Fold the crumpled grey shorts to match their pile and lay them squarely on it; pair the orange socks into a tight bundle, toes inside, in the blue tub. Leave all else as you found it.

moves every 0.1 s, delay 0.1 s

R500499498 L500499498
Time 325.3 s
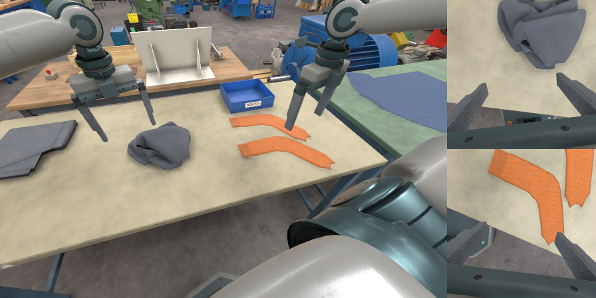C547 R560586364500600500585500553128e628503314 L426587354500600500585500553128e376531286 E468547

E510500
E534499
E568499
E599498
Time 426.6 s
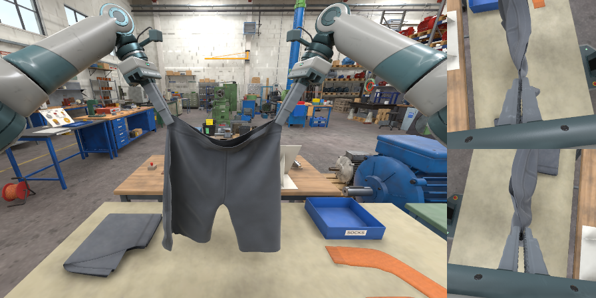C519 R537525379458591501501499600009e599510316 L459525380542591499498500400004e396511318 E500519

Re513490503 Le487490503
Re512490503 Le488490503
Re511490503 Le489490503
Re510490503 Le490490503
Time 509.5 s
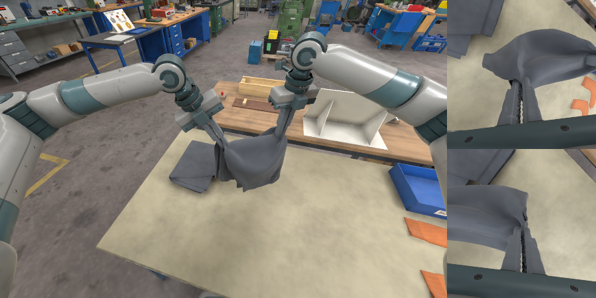C545 R549599370498600505596500526004e619553322 L501599357547588504585453523005e388555332 E500545

R537498486500503499500 L536499491 B504517510
R536498485500503500500 L535498490500503499500 B505517511
R536498486500503500500 L535498491 B505516511
R536499486500503500500 L535499491500503499500 B504516510
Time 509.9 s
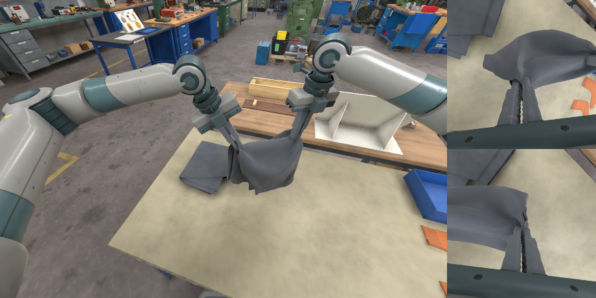C545 R561599366498600505597500523004e629554314 L512599355548588502586453520005e398555336 E500545

R536499486 L535499490500503500500 B504516510
R536498484500503500500 L534498489500503500500 B505517510
R535498485 L533498490500503500500 B505516510
R534498485499503499500 L532498490 B504516510
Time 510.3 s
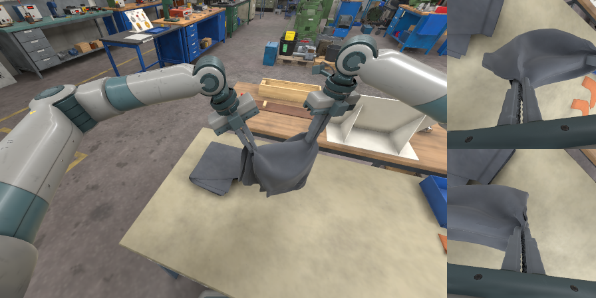C545 R573599362498600506598501520004e637554306 L524599352547588500587453518005e409555340 E500545

R533499485 L532499490501502500500 B504516510
R533498484500503499500 L532498488501503500500 B505515510
R532498484 L531498489e531496506 B505515510
R532498485500503500500e517497475 L531499490500503499500 B504515509
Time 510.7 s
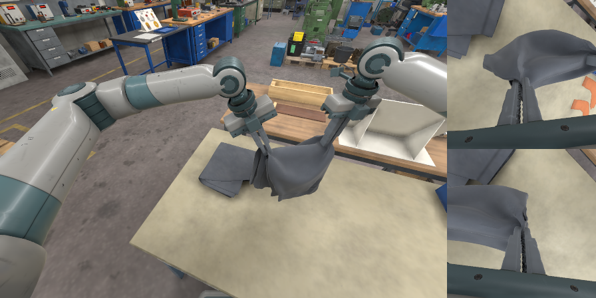C545 R584599357499600505599500517004e643554297 L534599349547588500587453515005e419554342 E500545

R531499485 L530499489 B504515509
R529497485500502500500 L529498488500502499500 B504514509
R529499484500502500500 L528499488500502500500 B504514509
R528499485500502500500 L528499489500503500500 B504514509
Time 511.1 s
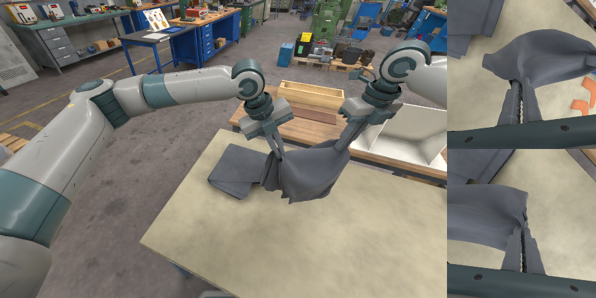C545 R593599353499600505599501514004e649554288 L544599346547588498587453513005e428553343 E500545

R528498485500502499500 L528498489 B504513509
R527498486500503499500 L526498489500502500500 B503513508
R526498485 L525498489500502499500 B503513508
R525498485500502500500 L524498489 B504512508
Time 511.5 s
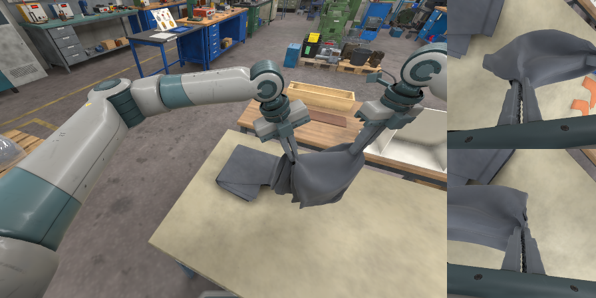C545 R602600348499600505599500512004e653554279 L553599342547588497588453511005e437553343 E500545

R524498485500502500500 L524499490501502499500 B504512508
R524499487500502500500 L524499491501502500500 B503512507
R523498487 L523499490500502500500 B503511507
R522498486500502499500 L521498489500502500500 B503510507
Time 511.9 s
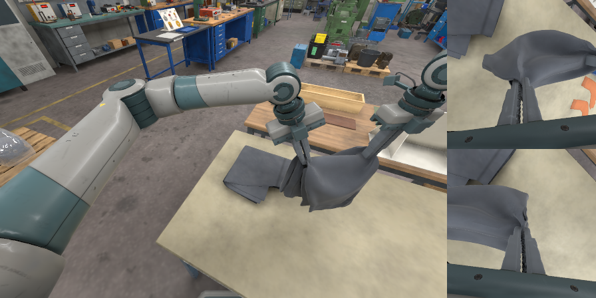C545 R610599344499600505600501509004e656554272 L561599340547588496588453508005e445553343 E500545

R521498487 L520498490500502500500 B503510506
R520498488500502499500 L519499491 B503510506
R519498488 L518499491500502500500 B503510506
R518498488500502500500 L517499491 B502509506
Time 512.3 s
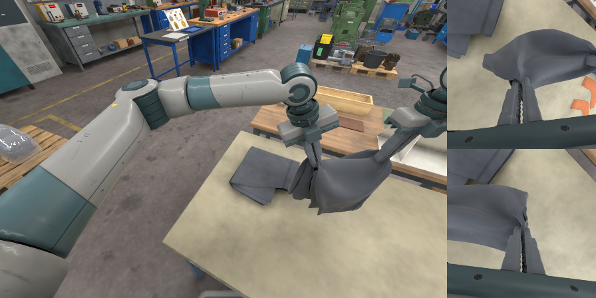C545 R617599341500600505600500507004e658553265 L567599337547588495588453507005e451553342 E500545

R516498489 L516498491 B502508505
R516498489 L516498491501501499500 B502508505
R515498490500501500500 L515498491 B502508505
R514498490 L513499493500501499500 B502507505
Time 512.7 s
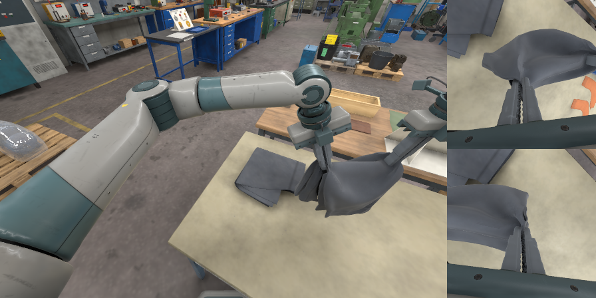C545 R623599338499600505600500506004e659553260 L573599335547588494588453505005e457553341 E500545

R512498491 L512498493 B502506504
R512499491500501500500 L512499493500501500500 B502506503
R511499492 L511498493500501500500 B502506503
R509498493500501500500 L509498494 B502505503
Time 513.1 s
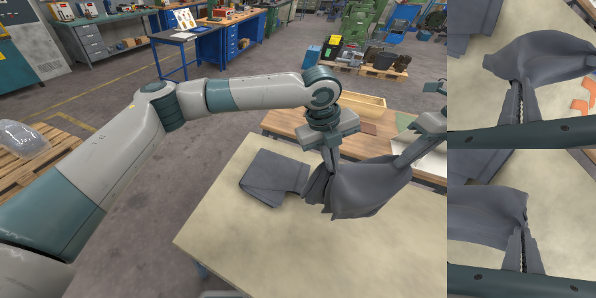C545 R627600335499600505600501505004e660552255 L577600333547588494588453504005e461553340 E500545

R508498493500501499500 L507498495500501500500 B501504503
R507498494 L507499496 B501504503
R506498494 L506499495 B501504502
R505498495 L505498495 B501503502
